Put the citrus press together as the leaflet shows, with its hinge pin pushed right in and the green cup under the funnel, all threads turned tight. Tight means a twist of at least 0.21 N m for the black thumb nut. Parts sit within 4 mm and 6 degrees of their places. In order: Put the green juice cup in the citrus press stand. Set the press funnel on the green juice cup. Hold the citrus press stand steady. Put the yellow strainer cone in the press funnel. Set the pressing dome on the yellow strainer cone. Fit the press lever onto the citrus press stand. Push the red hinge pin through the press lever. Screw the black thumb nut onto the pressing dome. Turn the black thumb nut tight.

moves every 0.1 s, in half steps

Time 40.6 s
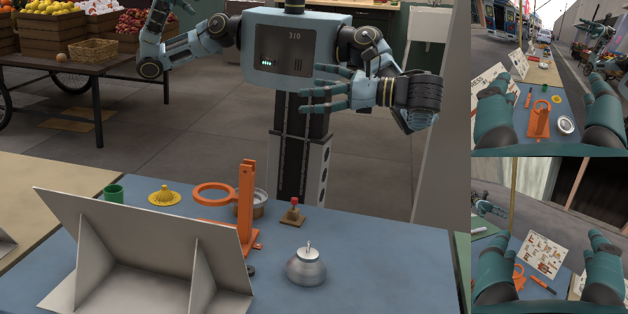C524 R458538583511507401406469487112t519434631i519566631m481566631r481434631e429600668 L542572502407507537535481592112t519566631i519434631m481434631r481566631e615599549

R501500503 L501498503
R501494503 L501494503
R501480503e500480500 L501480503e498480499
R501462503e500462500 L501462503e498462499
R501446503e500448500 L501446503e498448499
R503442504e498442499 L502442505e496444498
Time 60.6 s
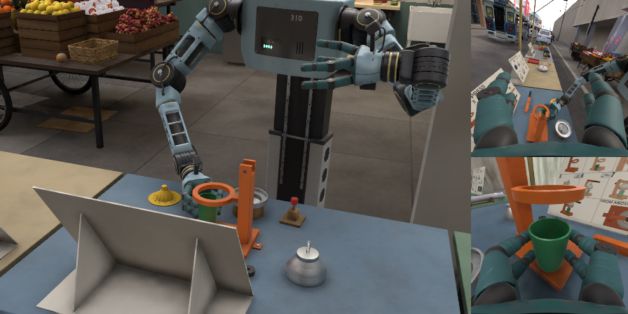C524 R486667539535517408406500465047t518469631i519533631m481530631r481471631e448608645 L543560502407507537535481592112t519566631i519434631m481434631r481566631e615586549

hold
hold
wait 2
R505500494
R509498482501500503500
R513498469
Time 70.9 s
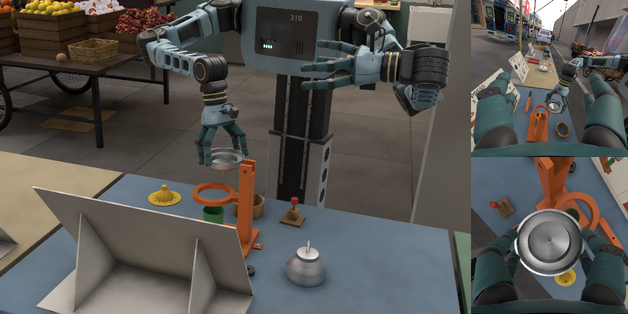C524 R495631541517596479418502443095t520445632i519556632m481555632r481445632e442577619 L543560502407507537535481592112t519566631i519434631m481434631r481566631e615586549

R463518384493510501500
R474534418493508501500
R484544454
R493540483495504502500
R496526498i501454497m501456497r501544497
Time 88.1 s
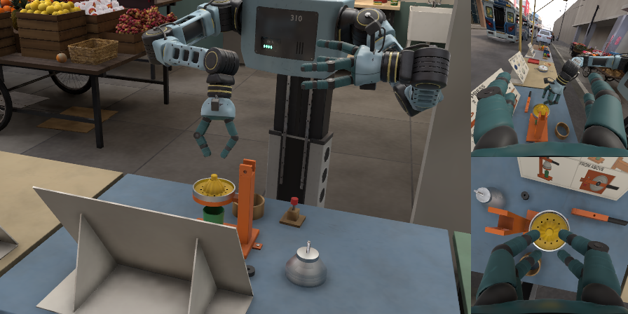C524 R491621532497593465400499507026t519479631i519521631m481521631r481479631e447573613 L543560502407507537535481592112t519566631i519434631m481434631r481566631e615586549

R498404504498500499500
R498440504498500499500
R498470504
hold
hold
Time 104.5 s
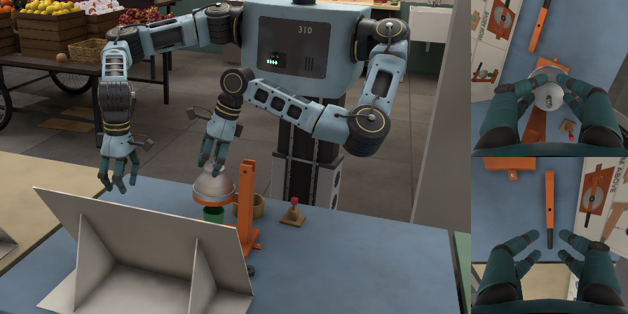C524 R434640518500600500470500405028t519478631i519522631m481522631r481478631e426571593 L487629526470595500496498600011t519517628i519490626m481469631r481530631e574596504

hold
hold
hold
hold
L504500500
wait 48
R504500502500512500500t500498500i500502500m500502500r500498500 Lt500502501i500497501m500520495r500481495
R504504502502528501500 Lt500510502i500487503m500509498r500492498
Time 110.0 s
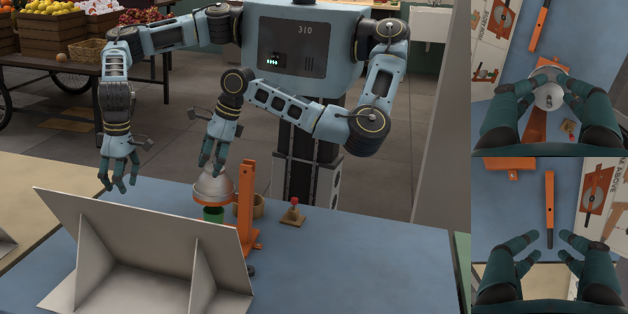C524 R434641518500600500469500405029t519477631i519522631m481522631r481478631e426571593 L487630526470595500496499600012t519518628i519489626m481469631r481530631e574596504

R506510501501556503500 Lt500518503i500476505m500497500r500504500
R506516501501580503500 L504496502t500519503i500475504m500492500r500508500
R508522502500598504500 L504480502t500512501m500492500r500509500
R506524501502606505500 L504462500501500503500r500506500
R507526504500608504500 L512446493503500508500m500498500
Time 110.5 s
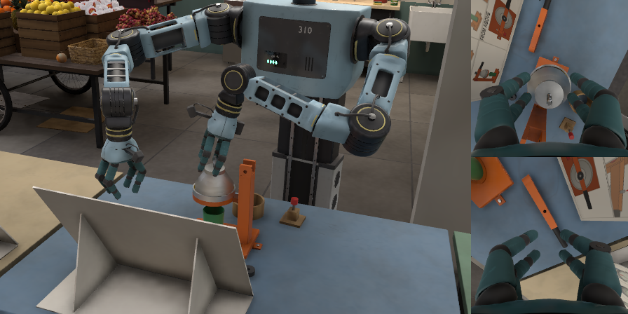C524 R435644518499600502422500437032t519476631i519524631m481523631r481476631e427574592 L487627526470595500496498600059t519538631i519463631m481461631r481539631e574595504

R507528504500610504500 L525440486505500513500
R507526504497610505500 L541446471505500516500e553500484
R507526504497610505500 L551448460505500513500
R505526503497610505500 L553430464501500503500
R503528504498610504500 L552408476497500492500e511450468
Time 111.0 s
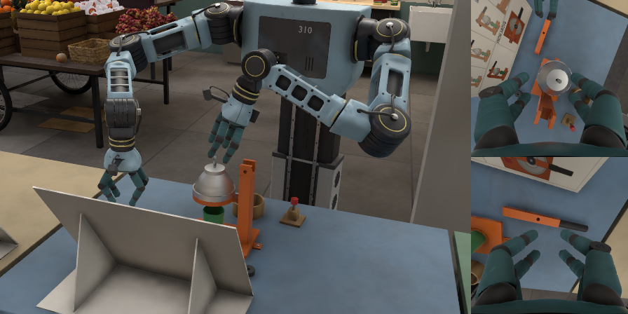C524 R436651519497600503401497514032t519476631i519524631m481524631r481476631e429577591 L495614520462592503496495600061t519539631i519462631m481461631r481539631e584594500

R500526504496610503500 L539408493496500485500e488430465
R498528504496610503500 L528426502495500484500e482426469
R499528502495610502500 L516456503495500487500e483446480
R500528500495610502500
R499528497495610502500
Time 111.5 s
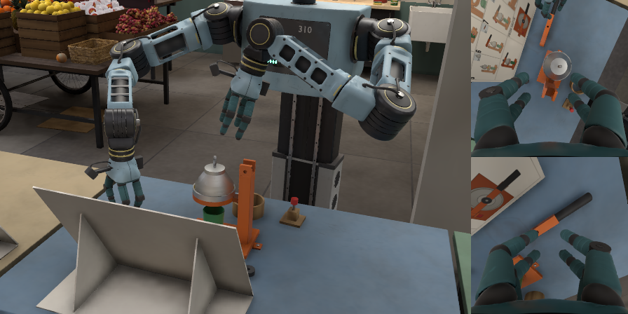C524 R435657519498600503443497582032t519476631i519524631m481524631r481476631e430581591 L500601519470595500495499600061t519539631i519462631m481461631r481539631e581582494

R499528497496610500500 L504498502
R501528498496608500500
R501524498496602500500
R501518498496582498500
R500512500498558499500
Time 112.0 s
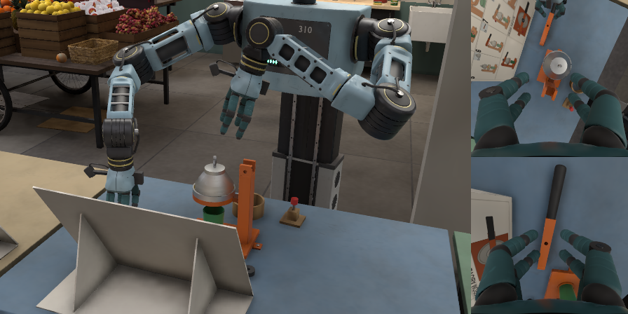C524 R435663518500600500516500599032t519476631i519524631m481524631r481476631e432585591 L500601519470596500496499600061t519539631i519462631m481461631r481539631e581581494

R502506501498532499500
hold
R502498501
hold
hold
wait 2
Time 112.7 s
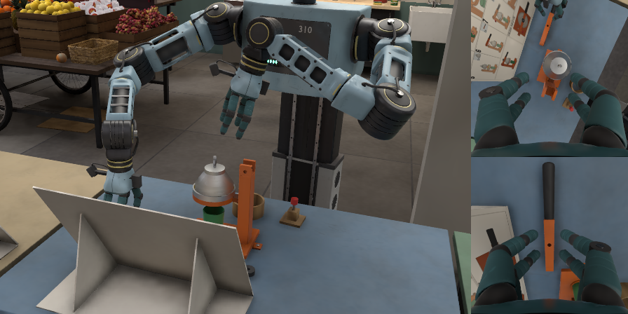C524 R435664518500600500530500595032t519476631i519524631m481524631r481476631e432586592 L500601519470596500496499600061t519539631i519462631m481461631r481539631e581581494

R502508501
R502522501
R502542501
R502556501
R502560501
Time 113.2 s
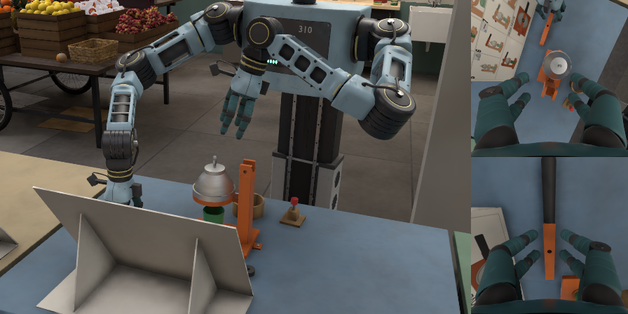C524 R435671518500600500530500596032t519476631i519524631m481524631r481476631e434588590 L501601519470596500496499600061t519539631i519462631m481461631r481539631e581581494

R502554501
R502538501
R504524502
hold
hold
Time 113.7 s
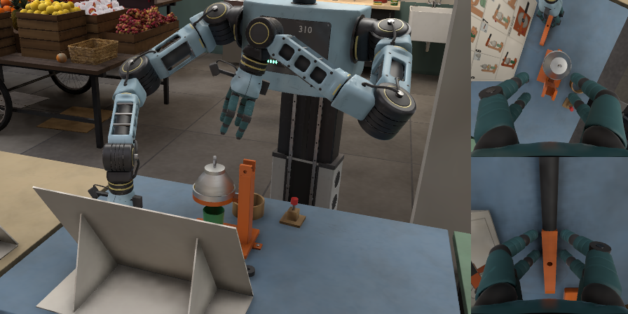C524 R435678518500600500530500596032t519476631i519524631m481524631r481476631e436592588 L501601519470596500496499600061t519539631i519462631m481461631r481539631e581581494

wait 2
Rt500510500i500490500m500491500r500509500
Rt500506499i500491498m500491498r500509498
Rt500503500i500497500m500497500r500503500
Rt500501500i500499500r500500501
Rt500511497i500485495m500485495r500515495
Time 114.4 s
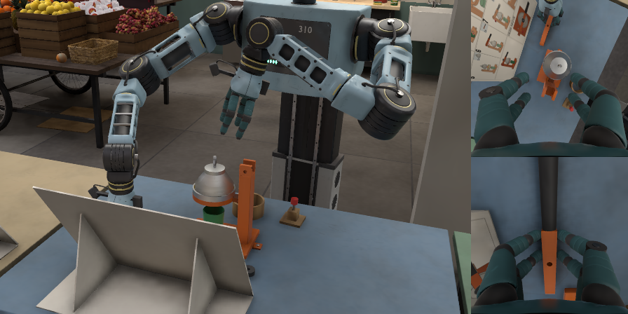C524 R435678518500600500530500596021t519481631i519518631m481519631r481481631e436592588 L501601519470596500496499600061t519539631i519462631m481461631r481539631e581581494

Rt500520491i500471485m500471485r500529485
Rt500525487i500464478m500464478r500536478
Rt500523488m500465479
R502488501r500534479
R502474501
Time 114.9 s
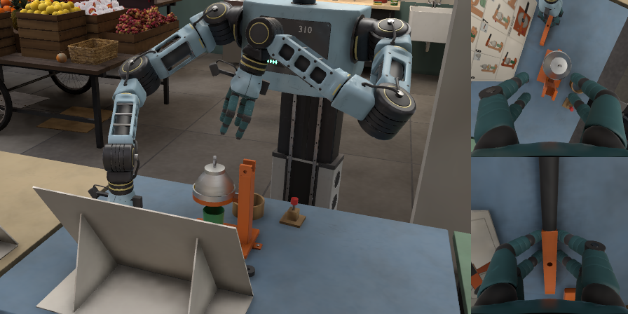C524 R435678518500600500530500596015t519485630i519516630m481516630r481484630e436592588 L500601519470596500496499600061t519539631i519462631m481461631r481539631e581581494

R502448501
R502420501
R504410502
R504420502
R504446502
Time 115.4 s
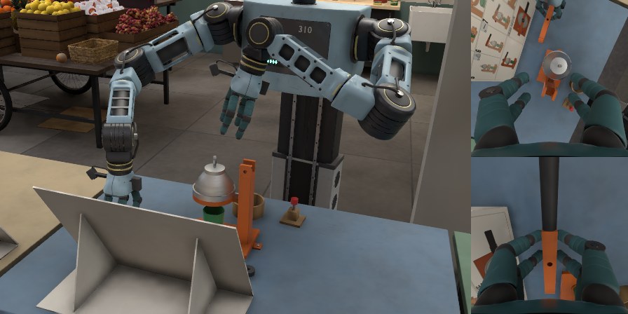C524 R435664518500600499530501596015t519485630i519516630m481516630r481484630e432586592 L500601519470596500496499600061t519539631i519462631m481461631r481539631e581581494

R502470501
hold
hold
hold
hold
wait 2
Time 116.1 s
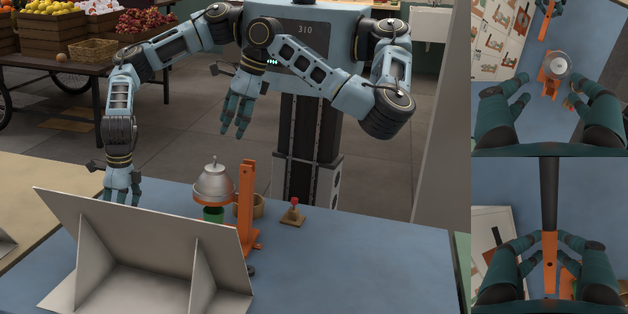C524 R435661518500600500530500596015t519485630i519516630m481516630r481484630e431585592 L500601519470596500496499600061t519539631i519462631m481461631r481539631e581581494

R504498500
hold
hold
R504496502
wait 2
B499500499
B494503491
B484508476
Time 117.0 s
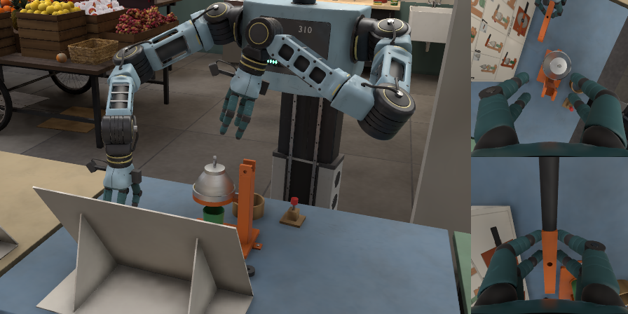C524 R434661519500600500530500595015t519485630i519516630m481516630r481484630e432585594 L500601520471596500497499600061t519539631i519462631m481461631r481539631e581581495

B474513458
B465518445
B459521436
B457522433
B459522435
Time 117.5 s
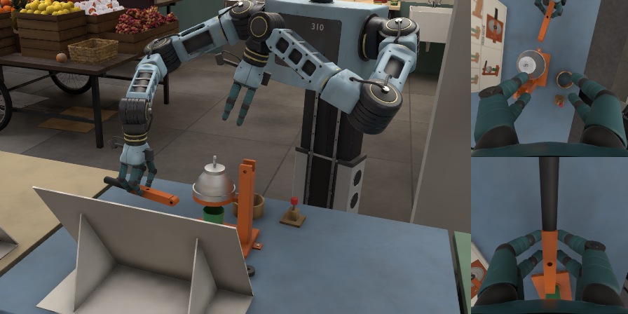C524 R439660557500600500549501587015t519485630i519516630m481516630r481484630e450585629 L503600545471596506517499599061t519539631i519462631m481461631r481539631e577581502

B463519442
B471515453
B481510469
B492504487
hold
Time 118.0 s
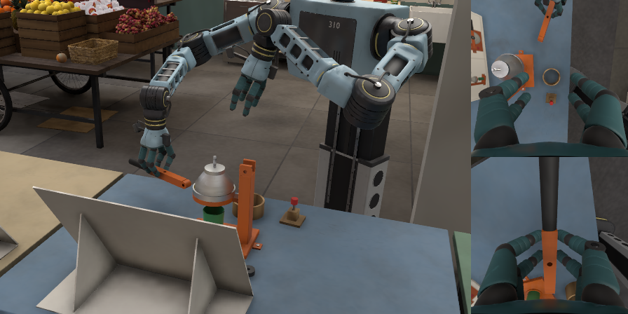C524 R446660581500600500561501579015t519485630i519516630m481516630r481484630e468585651 L509600560472595510531499595061t519539631i519462631m481461631r481539631e574581508

hold
hold
hold
hold
hold
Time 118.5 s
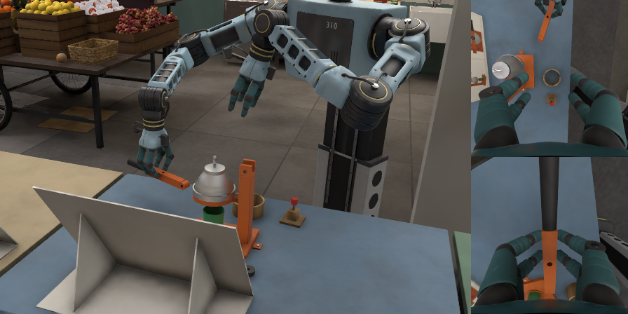C524 R445661581500600500561500579015t519485630i519516630m481516630r481484630e468585652 L508601560472596510531499595061t519539631i519462631m481461631r481539631e574581508

hold
hold
hold
hold
hold
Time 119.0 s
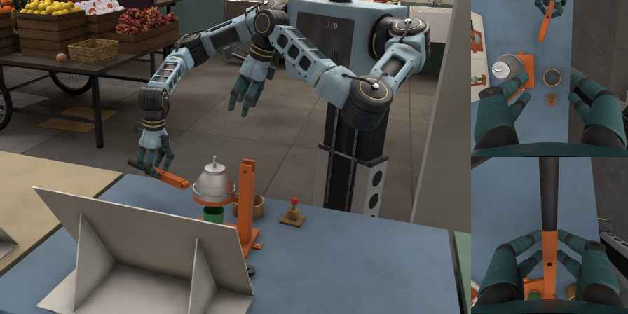C524 R445661581500600500561500579015t519485630i519516630m481516630r481484630e468585652 L507601559472596510531499595061t519539631i519462631m481461631r481539631e574581508

R511478492498498499500 L512496488503500504500e519492485
R517456479496494498500 L521494470505500507500e545486467
R530420457494490495500 L533488443509500513500e578490454
R543390436494484495500 L546482420511500514500
R554370422492482494500 L555470416510500512500
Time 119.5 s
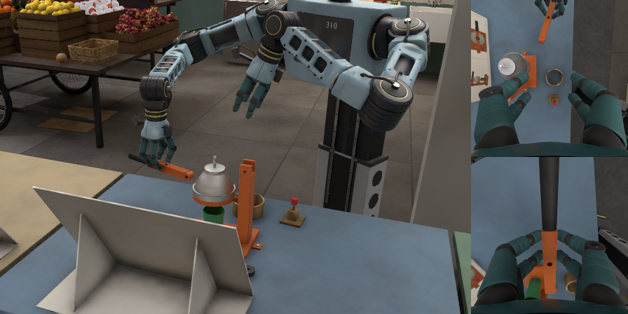C524 R449650575502600497557501582015t519485630i519516630m481516630r481484630e467582650 L511599552467593514531496595061t519539631i519462631m481461631r481539631e585580501

R563364413494480495500t500521490i500465478r500534480 L559454424
R570370407495480496500 L567436441497500496500
R577378402497480496500 L570424457490500488500e534444477
R585392395500480500500 L562432470487500485500e521434479
R592404389501480503500 L545450480490500484500e512436484
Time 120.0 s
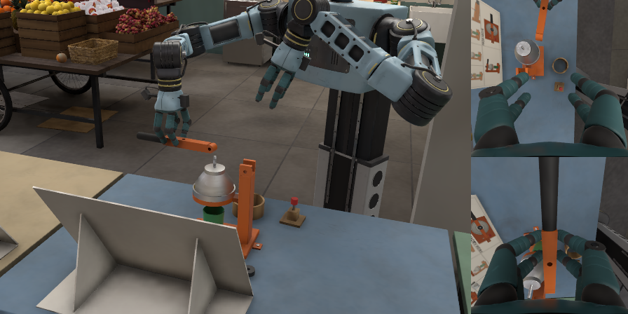C524 R464623554505600494544503590015t519485630i519516630m481516630r481484630e466575633 L525587539468594513531498595061t519539631i519462631m481461631r481539631e599572495

R598418383504480506500 L527472491e507456490
R595432384505482507500 Le499478497
R582462402505484507500
R560492427505488504500
R536524460503492504500
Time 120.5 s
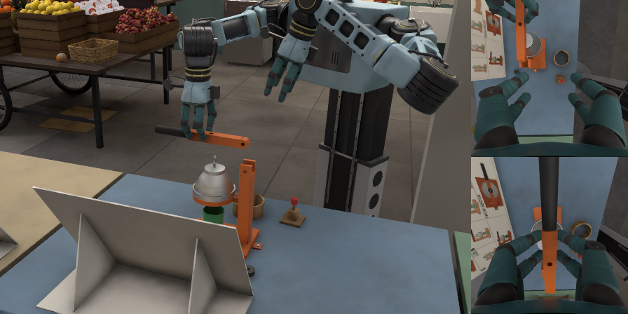C524 R482612531501600500532500595015t519485630i519516630m481516630r481484630e477568608 L528583537472595511531498595061t519539631i519462631m481461631r481539631e599566494

R517540484499494502500 L500498504
R505534498
R500520504
hold
hold
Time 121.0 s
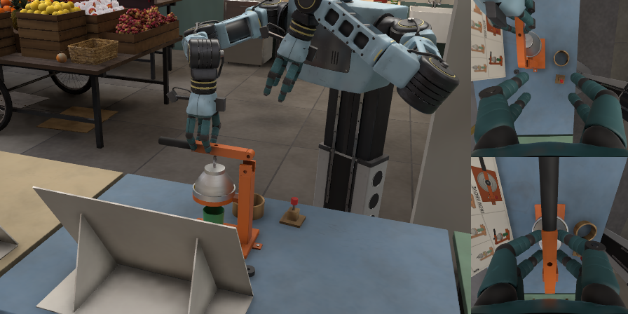C524 R484618529500600500529500596015t519485630i519516630m481516630r481484630e479570605 L528583537472595511531498595061t519539631i519462631m481461631r481539631e600566494

hold
hold
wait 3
R500496504 L500498504
R497496505 L499498506
hold
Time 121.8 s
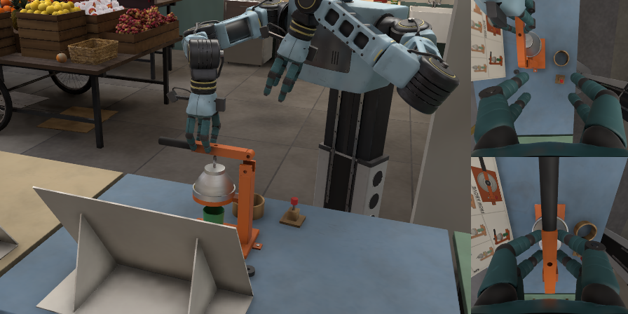C524 R483618529500600500530500596015t519485630i519516630m481516630r481484630e479570605 L528583537472595511531498595061t519539631i519462631m481461631r481539631e599566494

hold
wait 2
R503498504
R500502504
R500504504502500501500
R500508504
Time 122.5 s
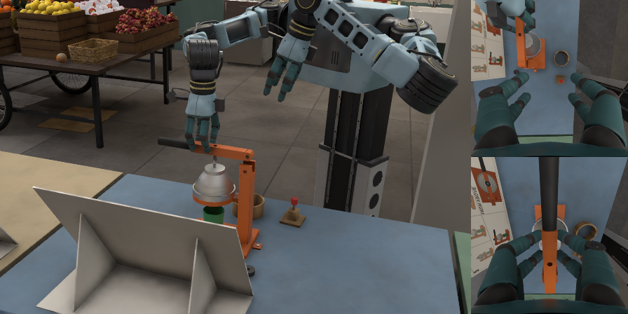C524 R483618529500600500530500596015t519485630i519516630m481516630r481484630e478570606 L528583537472595511531498595061t519539631i519462631m481461631r481539631e599566494

R500510504
R500510504
R501510503
R501506503498496499500
R502504501498494499500i500464477m500465478
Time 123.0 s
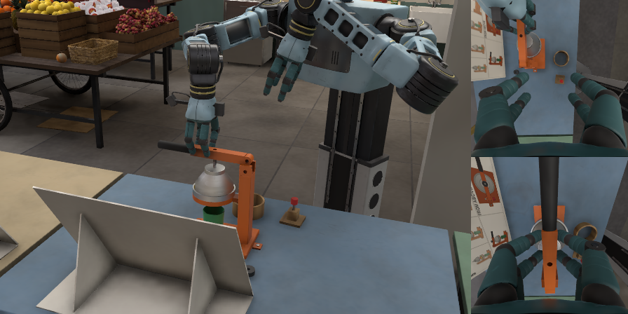C524 R483621529500600500529500596015t519485630i519516630m481516630r481484630e479571605 L528583537472595511531498595061t519539631i519462631m481461631r481539631e599566494

R501500503498498499500
R500500504500504500500
R502498505500508500500
R502498505500508500500
R502500505500504500500
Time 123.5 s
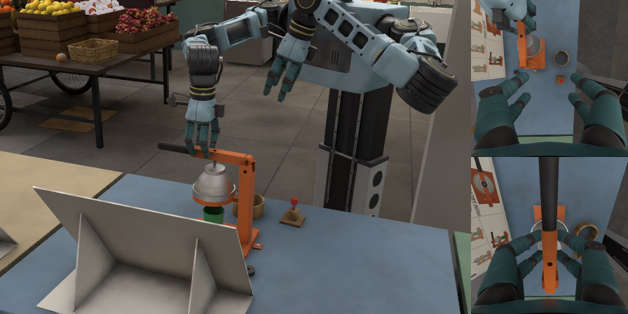C524 R483621529500600500531500595015t519484630i519516630m481516630r481484630e479571606 L528583537472595511531498595061t519539631i519462631m481461631r481539631e599566494

R501504503500498500500
R499508502500496500500
R500510500
R501510503
R503510504
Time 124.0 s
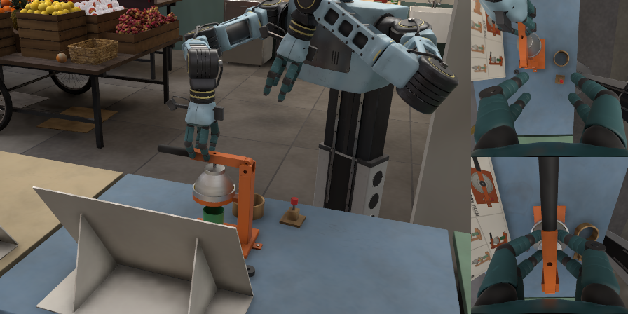C524 R483623529500600501530500595015t519484630i519516630m481516630r481484630e479572606 L528583537472595511531498595061t519539631i519462631m481461631r481539631e599566494

R503510504
R503510504
R503510504
R501510503
R501510503
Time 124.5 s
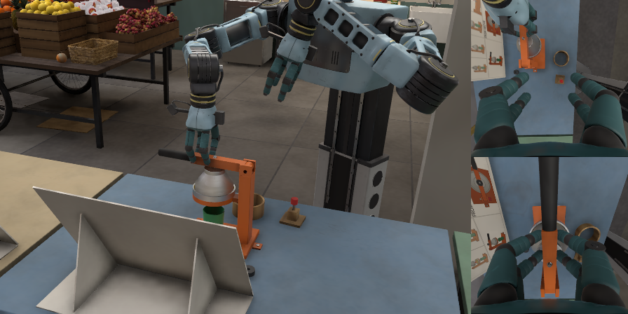C524 R483626529500600500530500595015t519484630i519516630m481516630r481484630e479573606 L528583537472595511531498595061t519539631i519462631m481461631r481539631e599566494

R501508503
hold
hold
hold
R501502503t500511496i500480491m500481491r500518492 L504492493502500505500
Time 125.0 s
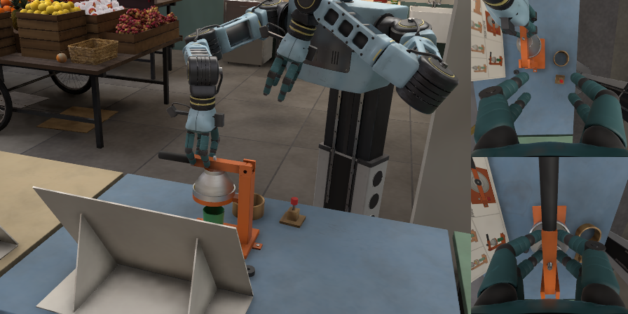C524 R483627529500600500530500595015t519484630i519516630m481516630r481484630e479574606 L528583537472595511531498595061t519539631i519462631m481461631r481539631e599566494

Rt500499500i500500501m500501500r500501500 L508482479506500510500
Rt500498500i500502500m500502500r500498500 L515468465509500513500
R501498503t500496500i500504500m500504500r500496500 L527456455509500513500
R501484503t500494500i500506500m500506500r500494500 L539436457503500504500
R503462504498502499500t500494500i500507500m500506500r500493500 L548424466496500494500e529448494
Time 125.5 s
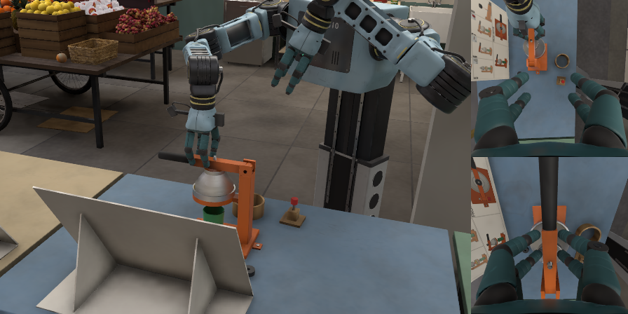C524 R483626529500600500530500595027t519478630i519521631m481521630r481479631e479574606 L533574529466593515531496595061t519539631i519462631m481461631r481539631e609565493

R513440511493508496500t500496501i500505501m500504501r500495501 L544430479491500487500e513432495
R529432519487514494500 L531446491489500486500
R558444531482522491500i500501500 L517468497e497460501
R590466544478526487500m500501500 Le497480501
R618486554477530484500
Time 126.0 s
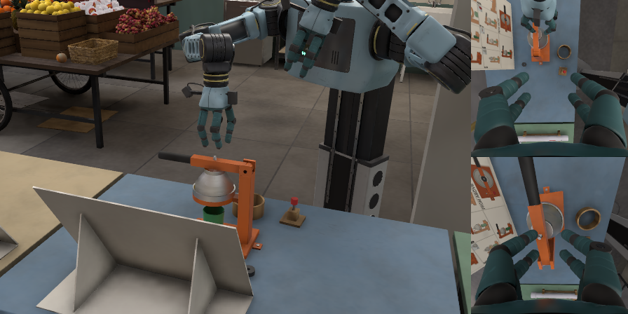C524 R494615533504599488543509590033t519475631i519525631m481525631r481475631e475573612 L538566526472595511531499595061t519539631i519462631m481461631r481539631e611555493

R635498562477532480500
R644510564480534477500
R645522567481534475500
R640544564484534474500
R632564563486532473500
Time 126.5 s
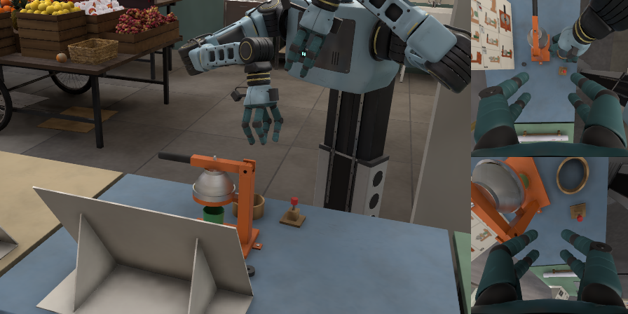C524 R524620546513595470565514574033t519475631i519525631m481525631r481475631e473584622 L538566526472595511531498595061t519539631i519462631m481461631r481539631e611555493

R618590556490532471500
R602608550491532469500
R581624540493530470500
R560630532494528472500
R536612522496520480500
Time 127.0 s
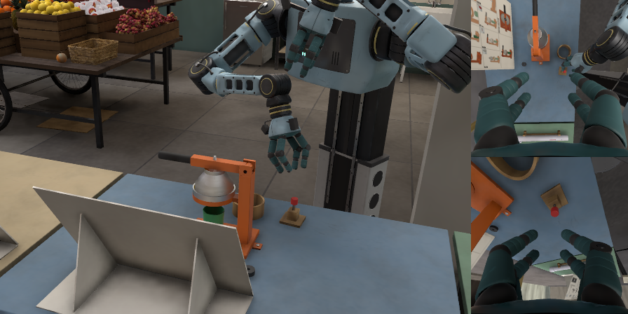C524 R543644554524589461582503557033t519475631i519525631m481525631r481475631e480601633 L538566526472595511531498595061t519539631i519462631m481461631r481539631e611555493

R518582513497512487500
R505548507
hold
hold
hold
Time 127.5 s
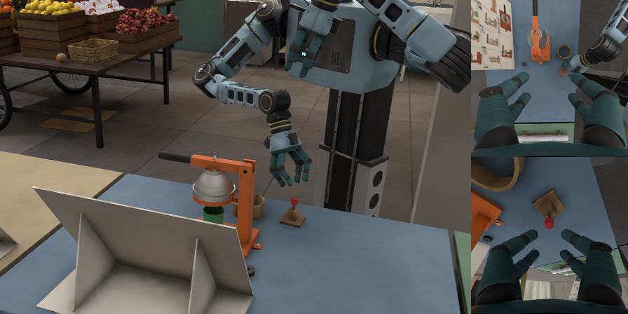C524 R544652555526587459584500554033t519475631i519525631m481525631r481475631e483606638 L538566526472595510531499595061t519539631i519462631m481461631r481539631e611555493

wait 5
R500500500
hold
hold
hold
R504506497t500501500m500499500r500502500
R505516494t500505499i500494499m500494499r500508498
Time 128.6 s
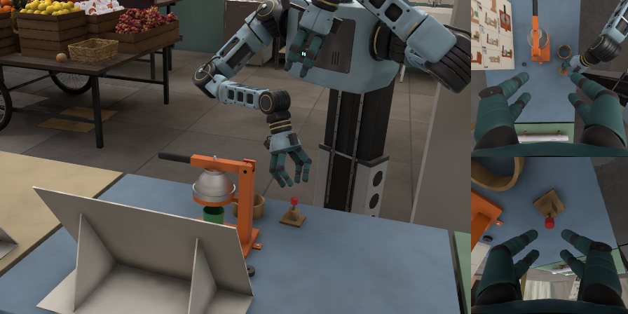C524 R544652554526587459584500554033t519475631i519525631m481525631r481475631e483606637 L538566526472595510531499595061t519539631i519462631m481461631r481539631e611555493

R511530487500502500500t500501500i500499500m500499500r500501500
R513540482t500505499i500493499m500493499r500508498
R515544478t500499501i500501501m500501501r500498501
R513540482
R511528487500500500500r500496501
